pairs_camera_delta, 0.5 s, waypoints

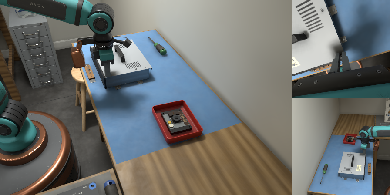R -155 -99 945, -2 74 67, 26 65 -71, 7. Camera 633, 3 -74 -67

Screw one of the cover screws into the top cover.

position x=+1 y=-1 z=-1 rotation rx=+1.6 ry=-44.2 rz=-39.6 grip=+15
